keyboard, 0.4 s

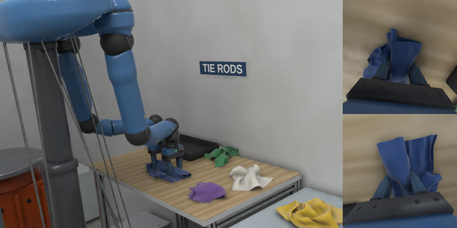R -47 670 1776, 0 100 0, -80 0 -60, 49. L -119 669 1869, 0 100 0, 79 0 61, 49. Base. Camera 1544, -2 22 98, 100 9 0

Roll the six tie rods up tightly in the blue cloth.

R> a1 r4 x5 L> a1 r3 s1 x5
